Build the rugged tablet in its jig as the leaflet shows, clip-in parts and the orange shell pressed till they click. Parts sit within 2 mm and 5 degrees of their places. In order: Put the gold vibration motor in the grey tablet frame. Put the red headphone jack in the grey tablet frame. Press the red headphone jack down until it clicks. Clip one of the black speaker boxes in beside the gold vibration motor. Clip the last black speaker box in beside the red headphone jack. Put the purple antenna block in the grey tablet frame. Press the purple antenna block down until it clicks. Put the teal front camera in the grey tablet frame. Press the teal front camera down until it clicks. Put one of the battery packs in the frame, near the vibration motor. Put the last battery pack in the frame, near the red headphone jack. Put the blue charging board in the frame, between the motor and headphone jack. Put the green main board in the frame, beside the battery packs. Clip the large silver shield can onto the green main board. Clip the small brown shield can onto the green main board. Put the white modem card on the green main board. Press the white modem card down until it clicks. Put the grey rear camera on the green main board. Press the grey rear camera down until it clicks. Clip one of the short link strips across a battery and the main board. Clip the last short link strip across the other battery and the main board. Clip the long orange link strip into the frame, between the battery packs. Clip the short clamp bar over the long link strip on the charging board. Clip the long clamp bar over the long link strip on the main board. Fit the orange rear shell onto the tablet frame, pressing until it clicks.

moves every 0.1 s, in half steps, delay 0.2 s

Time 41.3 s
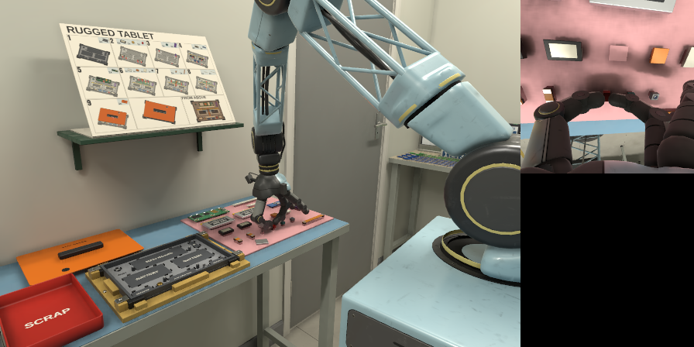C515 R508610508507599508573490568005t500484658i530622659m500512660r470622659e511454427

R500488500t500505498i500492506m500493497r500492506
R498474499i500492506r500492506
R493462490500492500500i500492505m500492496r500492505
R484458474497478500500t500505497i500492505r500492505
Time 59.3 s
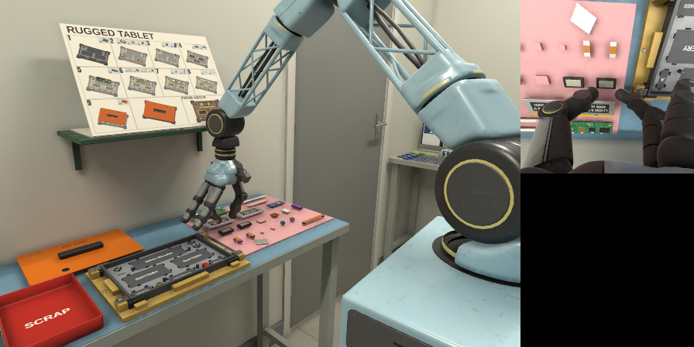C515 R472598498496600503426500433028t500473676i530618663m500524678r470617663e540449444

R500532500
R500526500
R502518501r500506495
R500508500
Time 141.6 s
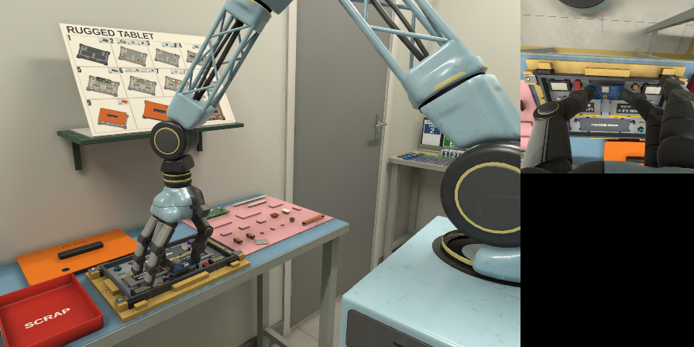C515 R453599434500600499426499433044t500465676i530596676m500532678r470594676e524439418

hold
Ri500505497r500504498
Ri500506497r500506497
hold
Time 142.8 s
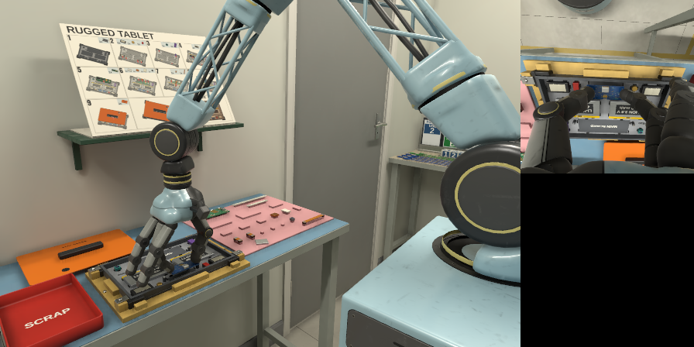C515 R453600433500600499426499432044t500465676i530610668m500532678r470608669e524440418

R497514500498500499500
R499520502
R500520500
R500516500
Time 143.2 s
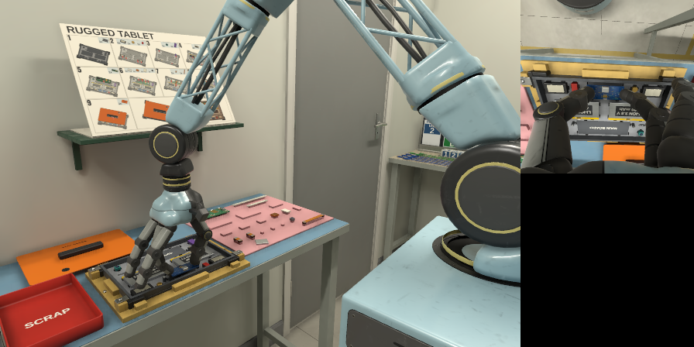C515 R453602433500600498426499432044t500465676i530612667m500532678r470609668e523441419

R500514500
R502514501
R502512501
R500512500t500505499i500505496m500493499r500505496
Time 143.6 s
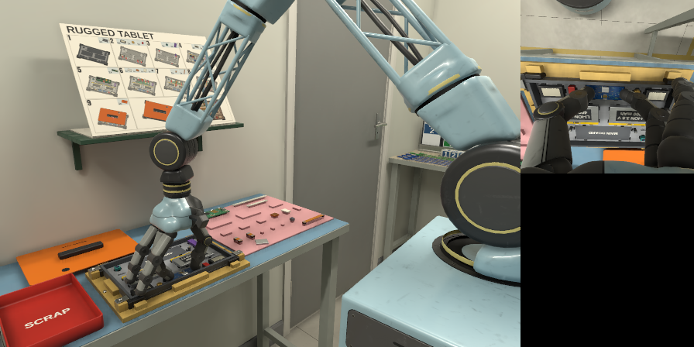C515 R453605433500600498426499433044t500465676i530612667m500532678r470609668e521443421

hold
Ri500505496r500505496
Ri500505496m500493499r500505496
Rt500504499i500503498m500495499r500503498
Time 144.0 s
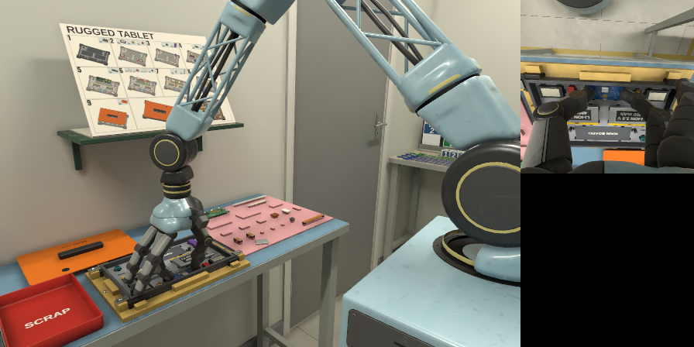C515 R453605433500600498426499433044t500465676i530616663m500532678r470613665e520443421

R502506501t500501500i500499500m500498500r500499501
R502500501t500499500i500497502m500501500r500497502
R502496501
R500492500t500498500m500501500
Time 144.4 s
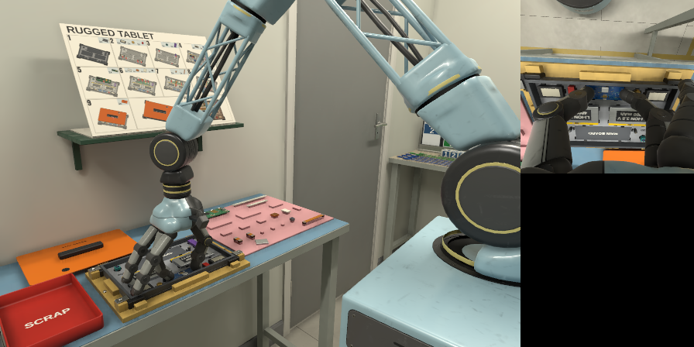C515 R453605433500600498426499433044t500465676i530617662m500532678r470615663e520443421

R500482500m500502500
R500476500t500497500i500504498m500504500r500505497
R500478500i500505497r500508495
R500484500i500505496r500508495
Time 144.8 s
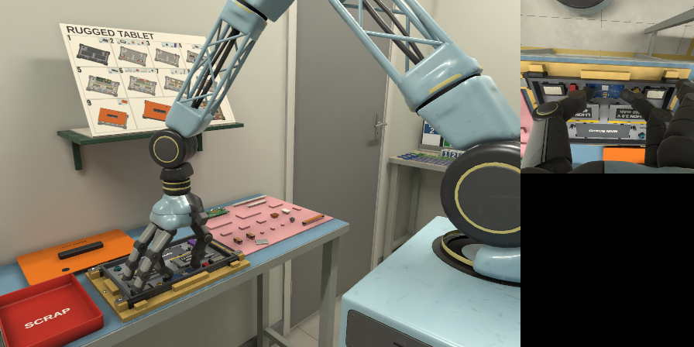C515 R453602434500600498426499432047t500464676i530616663m500534678r470613665e522442420

R500490500i500504496r500507495
Ri500504497
hold
Rr500501499
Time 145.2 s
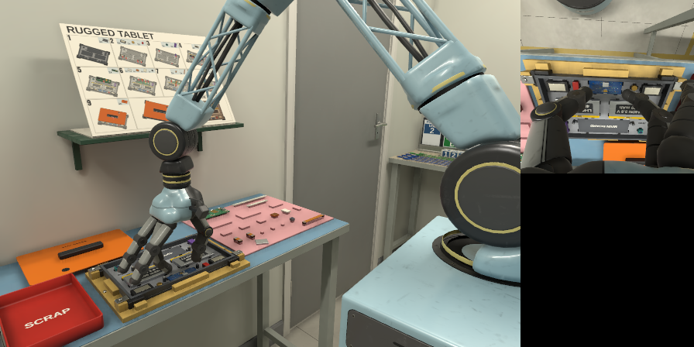C515 R453599434500600499426499432051t500462676i530623658m500537678r470623658e524440419

R500498500t500498500m500502500
R500490510t500494500m500505500
R501482523503500502500t500491500m500508500
R502480546505500503500t500489500m500511500
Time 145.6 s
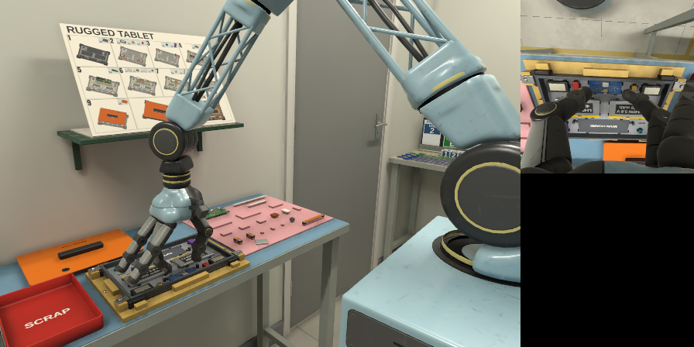C515 R453599434500600499426499432055t500460676i530625657m500538678r470624657e524440419

R502484563507500505500t500488500m500512500
R503490583510500507500t500487500m500512500
R504496594511500508500t500487500m500512500
R507498601515500510500t500487500m500512500
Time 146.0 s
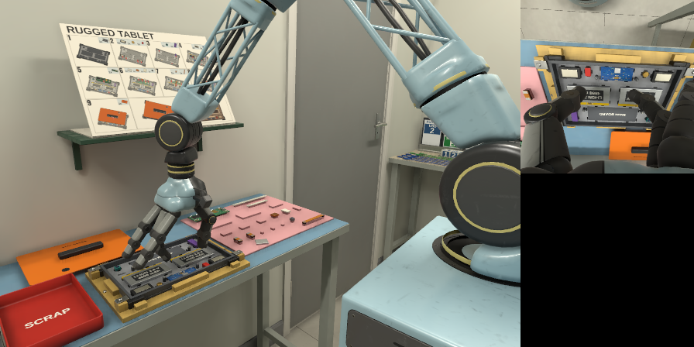C515 R453596444497600502426499433077t500449676i530625657m500550678r470624657e527439420

R505500604516500512500t500488500m500512500
R504500601516500512500t500491500
R506500602518500513500t500494500
R506500602520498514500
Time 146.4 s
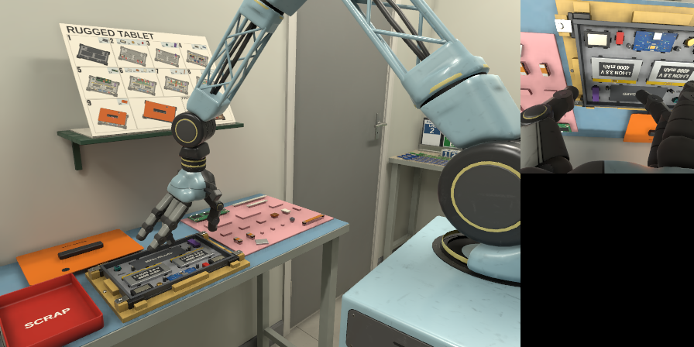C515 R454595466490599512426501432105t500435676i530625657m500564678r470624657e530440424

R506500602520498514500
R506500602518500513500
R503502603518500513500
R503500603518498513500
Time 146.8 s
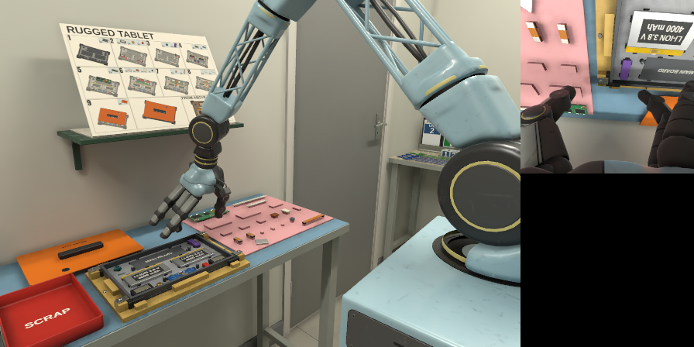C515 R455595487481595524427503432112t500431676i530625657m500566678r470624657e531442428

R504502601518498513500
R506504602518500513500
R504508598515500510500
R502510587511500508500
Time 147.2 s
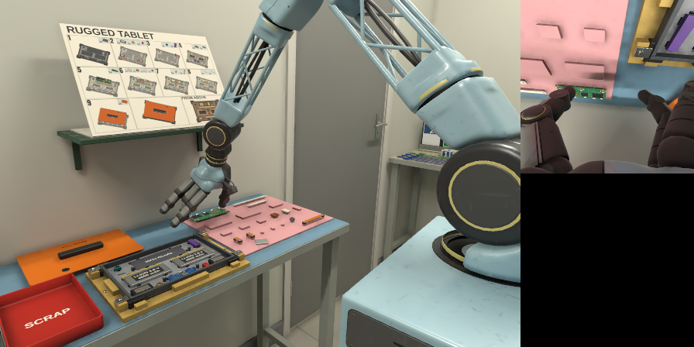C515 R456595509473590534427504432112t500431676i530625657m500566678r470624657e531445434

R503512576510500507500
R502516553508500506500
R501520533
R501514516503500502500
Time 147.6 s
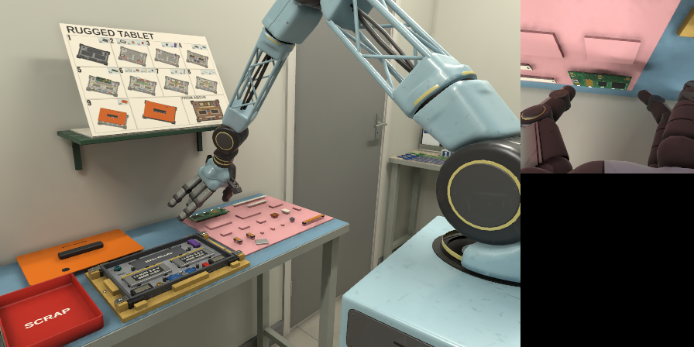C515 R456597527469586541427505432112t500431676i530625657m500566678r470624657e531452441

hold
hold
hold
R498510503
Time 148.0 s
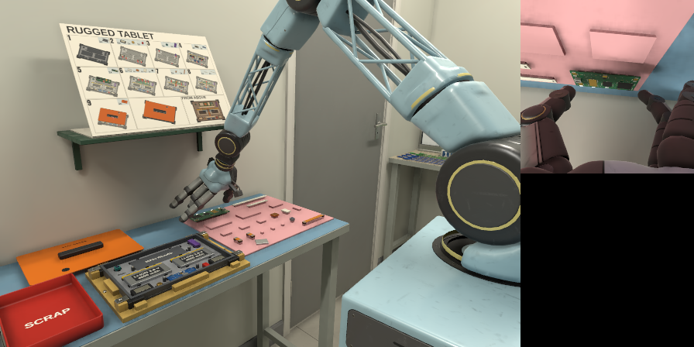C515 R456600530468585542426505432112t500431676i530625657m500566678r470624657e529455444

R494518505500502500500
R491526509
R492524511500502500500
R495522511500502500500
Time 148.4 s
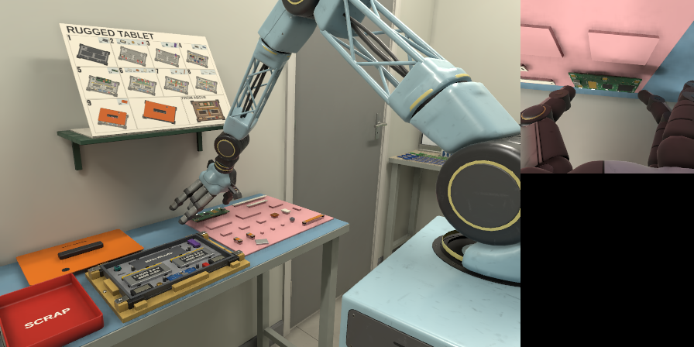C515 R455603531468585542426505433112t500431676i530625657m500566678r470624657e527457444

R496516509
hold
R500504500
hold
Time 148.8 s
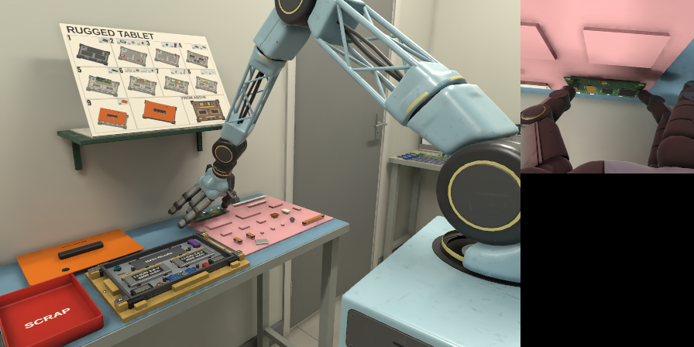C515 R454606533468585543425506434112t500431676i530625657m500567678r470624657e525460446

hold
Rt500503500m500498500
Rt500507500m500495500
Rt500510500m500491500
Rt500508500m500497500
Rt500501501i500499501m500495501r500499501
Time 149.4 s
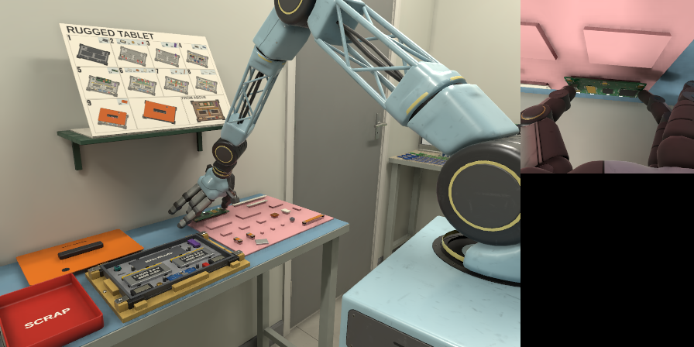C515 R454606533468585543425506434109t500433676i530625657m500566678r470624657e525460446

Rt500504501i500496503m500490501r500494505
Ri500492506m500488501r500493506
Rt500507500i500492506m500487500r500492506
Rt500508500i500492506m500487500r500492506
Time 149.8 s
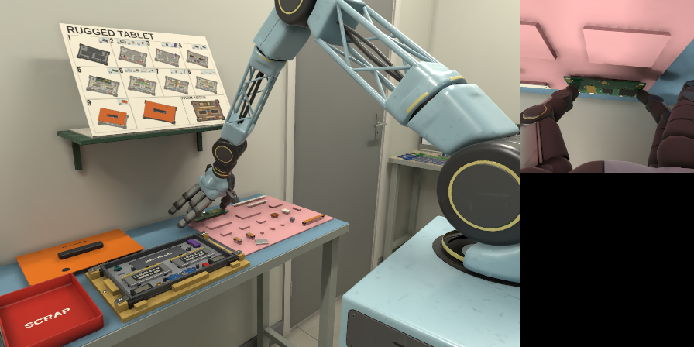C515 R454606533468585543425505434101t500437676i530622660m500561678r470621660e525460446

R500504500i500492506r500492506
Ri500492505r500492505
R500502500i500492505r500492505
R503498500i500492505r500492505
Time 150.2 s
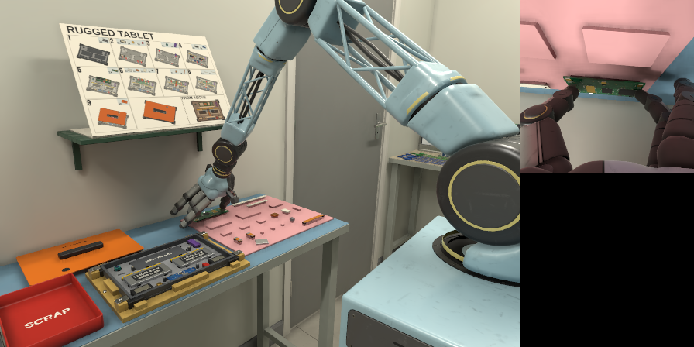C515 R454606533468585543425505434100t500437676i530612667m500561678r470612667e525460446

R504486498i500492505r500492505
R504470491i500492505r500492505
R503454475498500499500i500493503r500493504
R500448458
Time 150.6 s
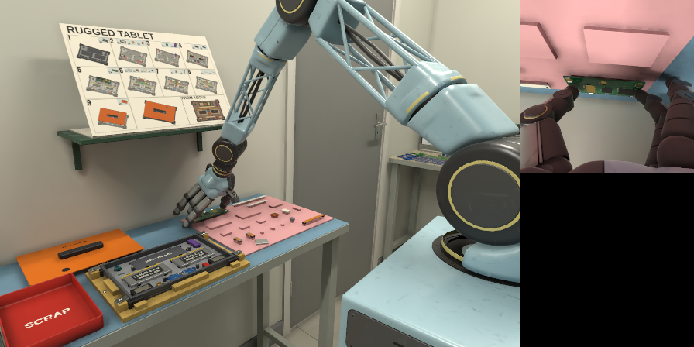C515 R454605533468585543425505434100t500437676i530603672m500561678r470604672e526459446

R487452439496500495500
R471462420493500493500i500498501m500488500
R463478407490500490500
R462490405490500490500
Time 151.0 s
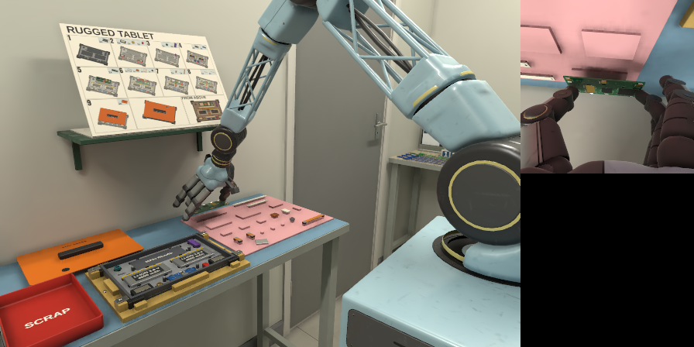C515 R454595525469586542425505434100t500437676i530596675m500561678r470597676e528451439

R464496403488500489500
R465498401489498487500
R466498402489498487500
R465500401486500488500
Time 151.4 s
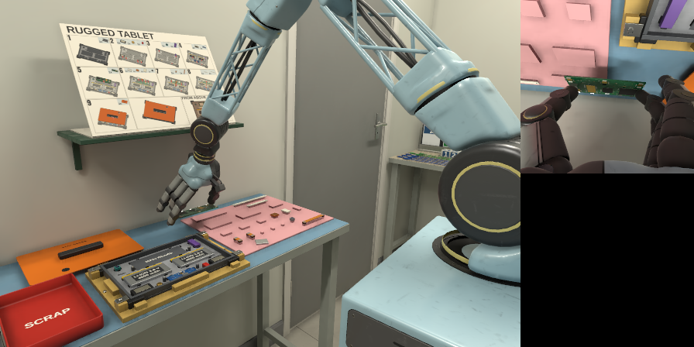C515 R446592502476591535426506433102t500436676i530595676m500562678r470597676e524445428

R467500401486500488500
R469500402488500489500
R469502402490500490500
R470504405491500491500
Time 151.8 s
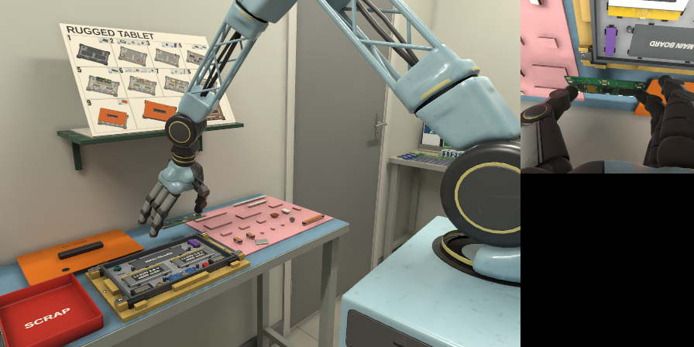C515 R440592484482594528427506432103t500436676i530595676m500562678r470597676e521444423

R474508415490498493500
R478512428492498494500
R484518450495500497500
R489520467
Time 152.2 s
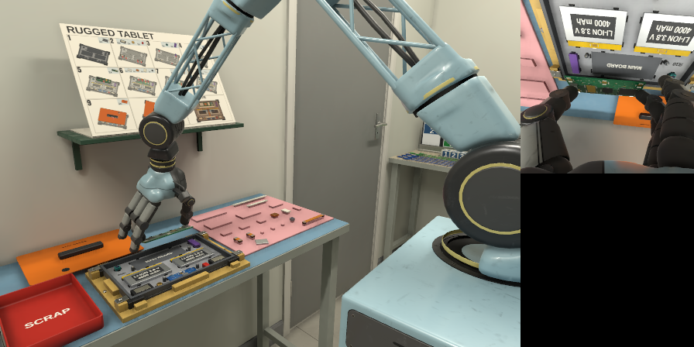C515 R434593464488597522428506431103t500436676i530595676m500562678r470597676e516444417

R496512485498500499500
R501504496
hold
hold
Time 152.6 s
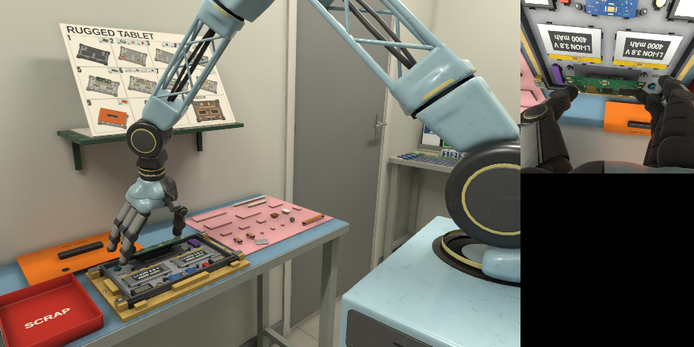C515 R431597456490598520428506431103t500436676i530595676m500562678r470597676e513445415

Ri500506497r500504498
Rr500506497
Ri500506497
Ri500506497r500506497
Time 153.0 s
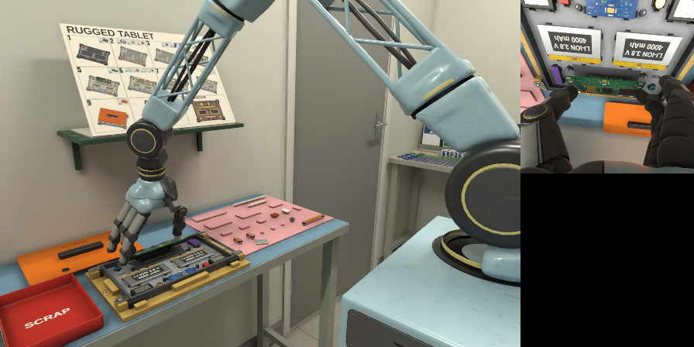C515 R431597456490598519428506431103t500436676i530597675m500562678r470599675e513445415

Ri500506497r500506497
Ri500506497r500505497
Ri500505497r500505497
Ri500505497
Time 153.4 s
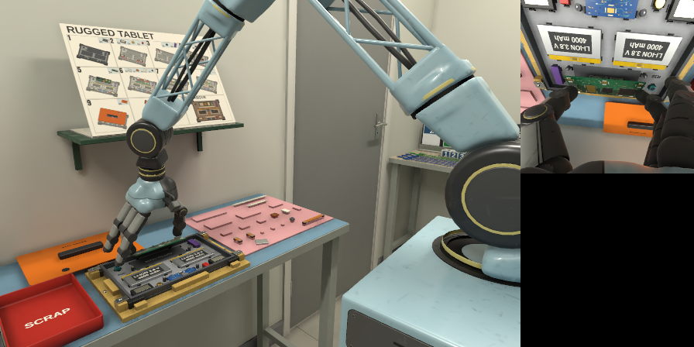C515 R431597456490598519428506431103t500436676i530604672m500562678r470607671e513445415

hold
hold
hold
hold
R501508498500502500500
